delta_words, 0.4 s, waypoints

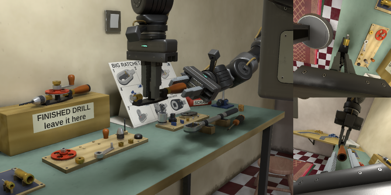R 86 138 787, -65 0 -76, -66 -49 57, 35. L 11 133 698, 0 100 1, -77 -1 64, 13. Camera 1033, 0 20 98, 100 0 0

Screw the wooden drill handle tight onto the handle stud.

R right 0 tipaway 12 tipleft 15 close 18 L up 2 close 7
